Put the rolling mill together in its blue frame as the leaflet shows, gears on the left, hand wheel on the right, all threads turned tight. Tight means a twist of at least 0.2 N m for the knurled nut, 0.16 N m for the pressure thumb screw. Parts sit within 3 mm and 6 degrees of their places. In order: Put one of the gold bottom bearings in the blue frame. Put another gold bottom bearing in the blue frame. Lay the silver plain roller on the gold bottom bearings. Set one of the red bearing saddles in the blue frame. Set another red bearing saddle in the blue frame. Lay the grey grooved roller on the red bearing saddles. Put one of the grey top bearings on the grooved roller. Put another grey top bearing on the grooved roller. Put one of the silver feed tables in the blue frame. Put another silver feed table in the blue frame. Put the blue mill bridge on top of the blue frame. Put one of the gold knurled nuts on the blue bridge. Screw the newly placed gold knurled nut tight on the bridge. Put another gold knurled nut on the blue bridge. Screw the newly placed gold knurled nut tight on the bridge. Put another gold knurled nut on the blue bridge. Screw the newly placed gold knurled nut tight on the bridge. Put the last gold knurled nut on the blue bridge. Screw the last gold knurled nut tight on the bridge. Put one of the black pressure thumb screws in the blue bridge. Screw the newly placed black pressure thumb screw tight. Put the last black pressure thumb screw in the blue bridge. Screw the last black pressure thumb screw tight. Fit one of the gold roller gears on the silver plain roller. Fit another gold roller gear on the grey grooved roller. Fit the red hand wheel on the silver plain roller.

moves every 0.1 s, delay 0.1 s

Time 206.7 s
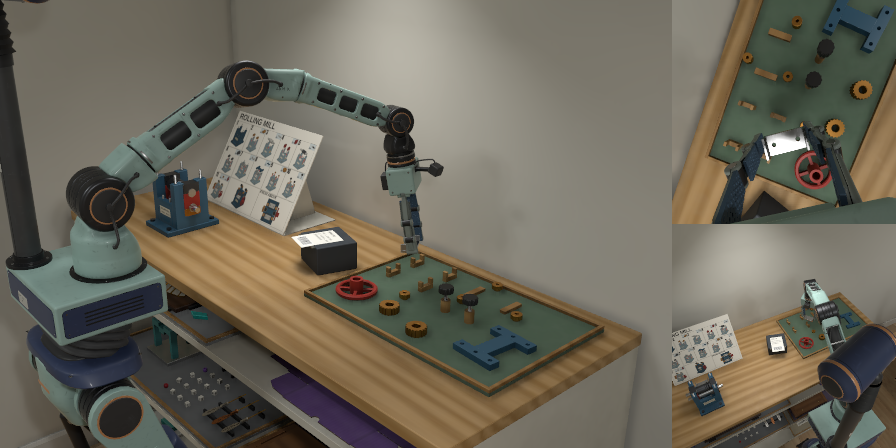C521 R541668669517598496475501403067e449575645

hold
hold
R494498505
R485496512500499500500
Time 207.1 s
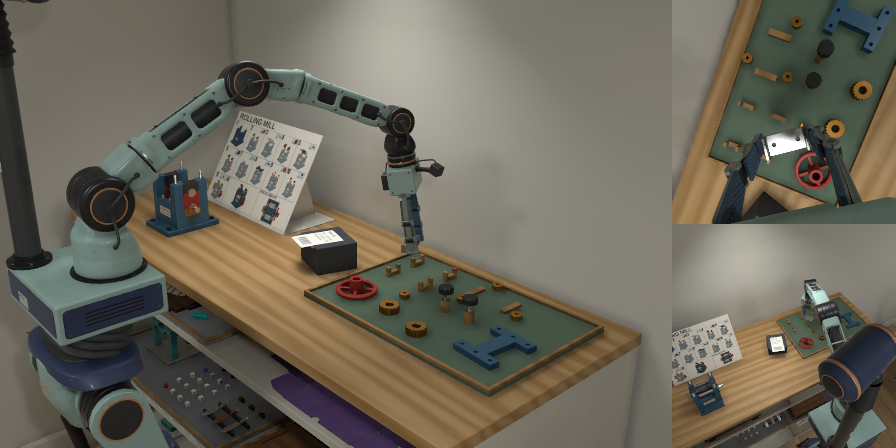C521 R541668669517598496475501403067e449574645

R472493523500497500500
R462491531500496500500
R455490537499496500500
R452491539499496501500
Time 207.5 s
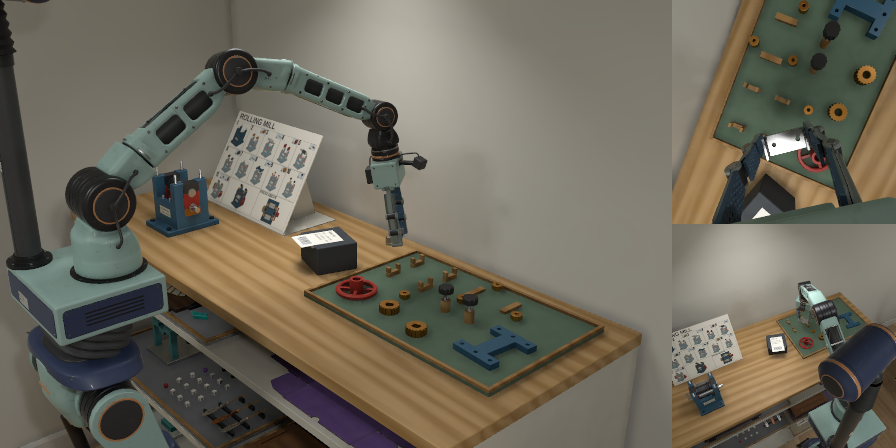C521 R528665680518598497479501402067e438565650

R451493540500496501500
R451495540500496501500
R451498540500495501500
R451501541500495501500
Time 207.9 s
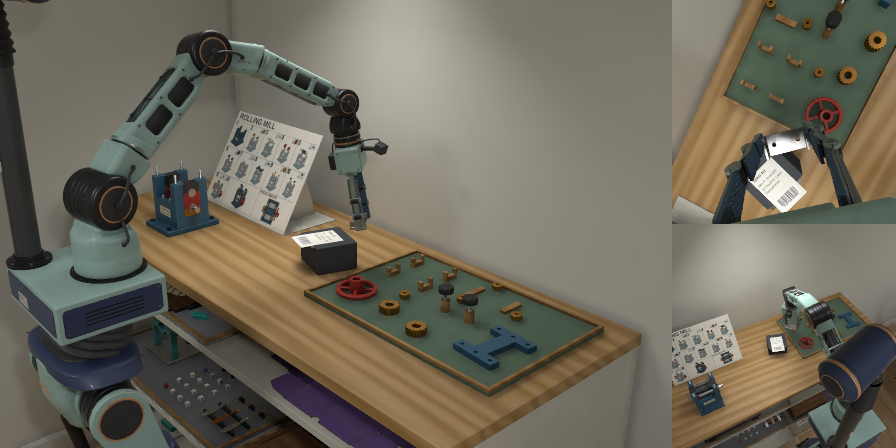C521 R506663698518598498485501401067e425559656

R451504541500496501500
R451507540500496501500
R452512539500495500500
R454517538500495500500
